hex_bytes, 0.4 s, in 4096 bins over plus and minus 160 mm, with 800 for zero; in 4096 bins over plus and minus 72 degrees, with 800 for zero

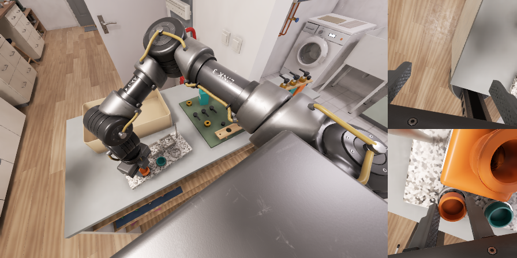R -203 548 212, 0 100 0, 39 0 92, 37. L -560 336 117, 0 100 0, 83 0 56, 110. Base. Head -34 53. Camera 604, 0 80 60, 100 0 0

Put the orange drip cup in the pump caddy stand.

809807848800800800B7D800800800800800800000800800800800800
